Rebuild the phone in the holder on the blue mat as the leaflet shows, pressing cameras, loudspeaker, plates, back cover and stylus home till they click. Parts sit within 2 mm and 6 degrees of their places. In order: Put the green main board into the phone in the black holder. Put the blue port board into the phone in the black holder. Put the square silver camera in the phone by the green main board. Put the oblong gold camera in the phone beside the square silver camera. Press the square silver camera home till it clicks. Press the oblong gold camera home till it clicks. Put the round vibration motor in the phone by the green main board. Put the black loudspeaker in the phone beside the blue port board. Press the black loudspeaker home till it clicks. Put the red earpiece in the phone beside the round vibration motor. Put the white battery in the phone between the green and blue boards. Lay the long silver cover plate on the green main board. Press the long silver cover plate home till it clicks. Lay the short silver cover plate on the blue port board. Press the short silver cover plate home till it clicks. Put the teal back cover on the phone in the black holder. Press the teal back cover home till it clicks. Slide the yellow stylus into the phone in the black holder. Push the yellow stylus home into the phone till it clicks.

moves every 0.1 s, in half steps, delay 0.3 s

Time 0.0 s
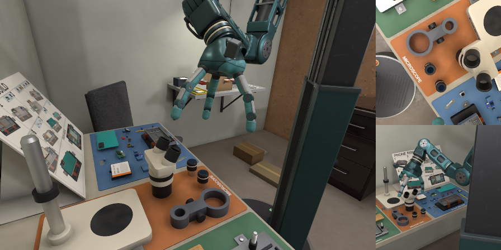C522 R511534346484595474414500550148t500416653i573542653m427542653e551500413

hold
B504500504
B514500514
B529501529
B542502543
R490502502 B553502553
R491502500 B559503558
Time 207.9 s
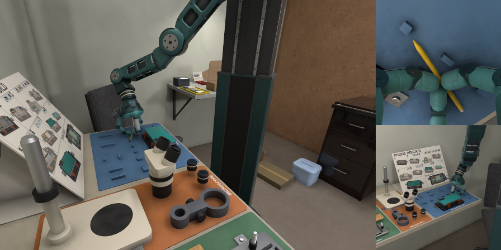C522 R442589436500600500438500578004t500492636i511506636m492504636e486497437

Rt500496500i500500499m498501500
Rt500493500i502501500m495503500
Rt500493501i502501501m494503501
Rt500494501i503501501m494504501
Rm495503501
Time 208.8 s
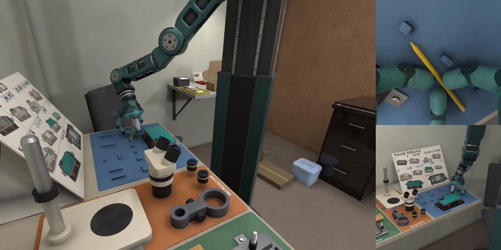C522 R442589436500600500438500578014t500484636i513507636m487508636e486496437

R500486500t500504498i495497497m505497497
R501482498t500505497m506496496
R501486498t500500501i500500501m500500501
R500494500i503502502m499501502
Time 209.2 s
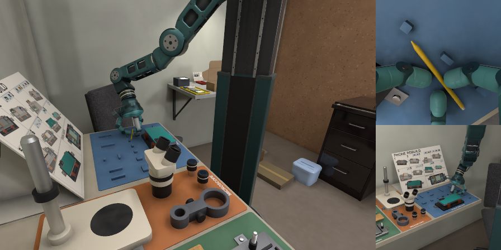C522 R442588436500600500438500578018t500483636i514508636m484509636e487497437

Rt500498502
hold
R500500500500502500500
R500496500498508499500
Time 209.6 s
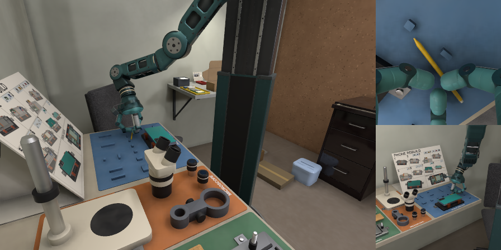C522 R442585436500600500438500578012t500485636i511506636m488507636e489499436

R500494500498516499500
R500492500500526500500
R502494501502534501500
R502494501500538500500
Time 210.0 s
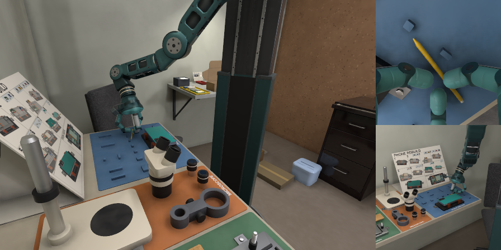C522 R442585436500600500440500580014t500485637i513508636m487507636e489499436

R500498500500538500500
R499500502500538500500
R499500502500538500500
R499500502499540502500
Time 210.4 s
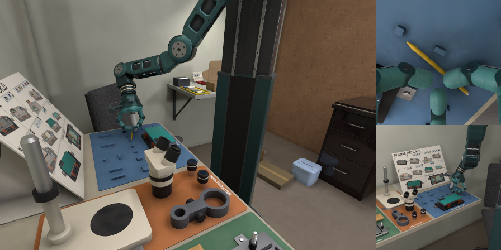C522 R442584436500600500463500593014t500485637i513508636m487507636e496503436

R499500502499540502500
R502500501500538500500
R502500501500538500500
R499500502502538501500
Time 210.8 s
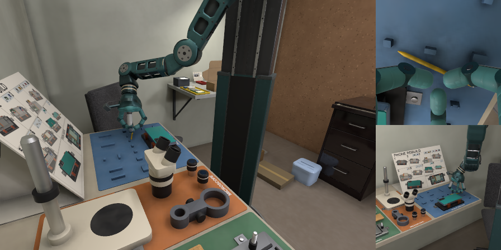C522 R442584436500600500491500600014t500485637i513508636m487507636e501506436

R499500502502538501500
R499500502500538500500
R499500502500538500500
R499500502499538502500
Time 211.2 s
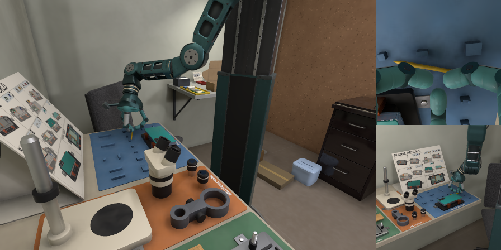C522 R442584437500600500520500598014t500485637i513508636m487507636e507509435

R502500501499538502500
R502500501500538500500
R499500502502536501500
R499500502502536501500
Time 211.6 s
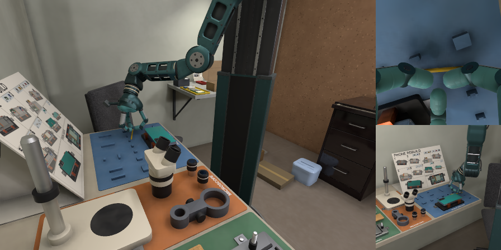C522 R442584437500600500544500590014t500485637i513508636m487507636e511511434

R499500502500538500500
R500500500500538500500
R499500502502538501500
R500502500502538501500
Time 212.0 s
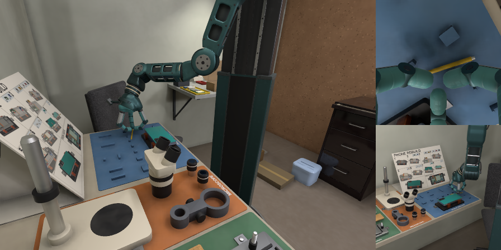C522 R442583437500600500567500575014t500485637i513508636m487507636e515512432

R500504500500538500500
R500508500500538500500
R500510500500538500500
R500510500500532500500
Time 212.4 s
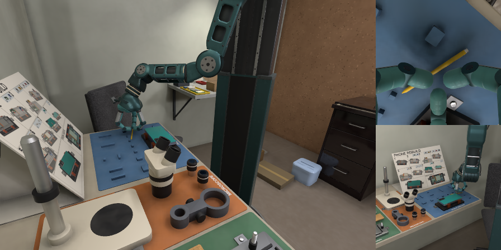C522 R442584437500600501585500553014t500485637i513508636m487507636e519513430

R500508500500524500500
R500508500500516500500
R500506500502510501500
hold
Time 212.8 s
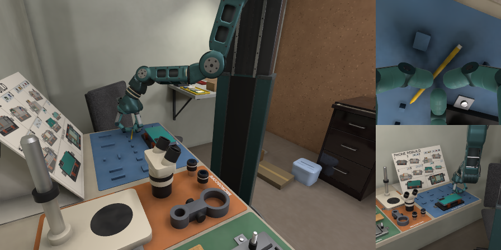C522 R442586438500600500596500528014t500485637i513508636m487507636e521514429

hold
hold
R502504501497500501500
R502510501
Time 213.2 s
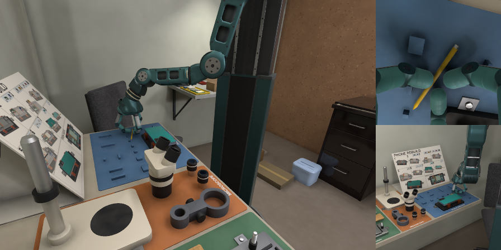C522 R441587438500600501598500520014t500485637i513508636m487507636e522514428

R500510500
R498508499
hold
R500504500
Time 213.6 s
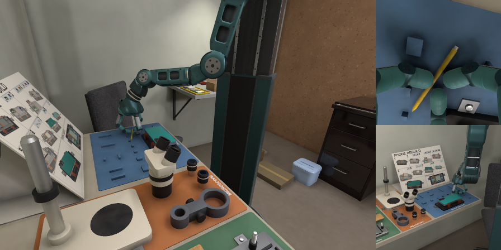C522 R442588438500600499598500520014t500485637i513508636m487507636e522514428

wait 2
Rt500505500i496498500m504498500
hold
Rt500505500
Rt500499500i496498500m504498500
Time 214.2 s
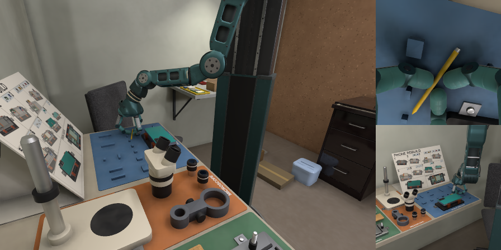C522 R441589438499600500598501520014t500485636i513508636m487507636e521514428

Rt500499500
Ri495497500m505497500
hold
Ri496497500m505497500
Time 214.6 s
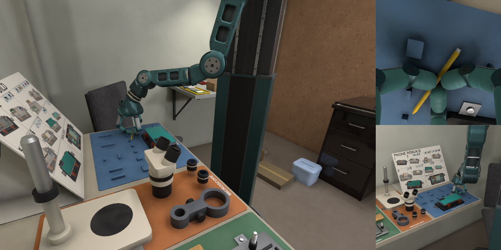C522 R441589438499600500598501520007t500488636i510506637m490506637e521514428

Rt500502499i498499498m502499498
Rt500504498i496498496m504498496
hold
Rt500504498i495497497m505497497
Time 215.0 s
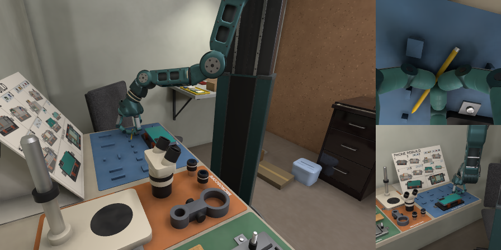C522 R442588438499600500598501520004t500487637i507504637m493504637e521514428

R502500501i495497497m505497497
R502494501
R505484502499498502500
R510472507498496504500
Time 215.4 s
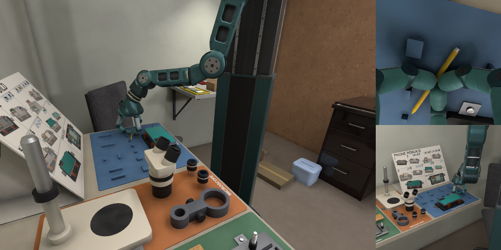C522 R442589438500600500598501520003t500488636i508504637m493504637e521514428

R525458518497490507500
R544440530495482515500
R562448543494476519500
R571474551493472521500
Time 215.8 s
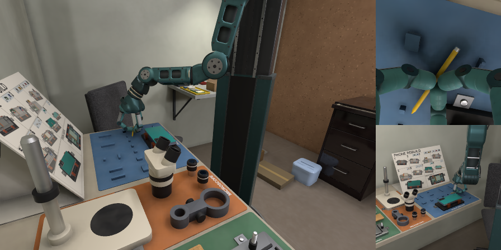C522 R444583440497600498597504523003t500488636i508504637m493504637e526515428

R565500546494474519500
R549520537495480515500
R531528525495486511500
R518526514497492507500
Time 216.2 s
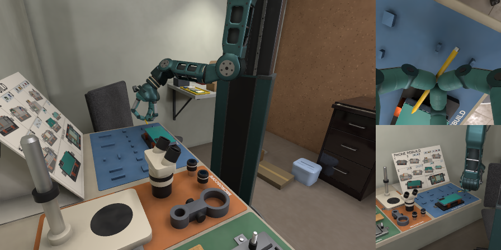C522 R456576448484598492591518538003t500488636i508504637m493504637e536516426

R509516509
R505508502500498500500
hold
R500500500
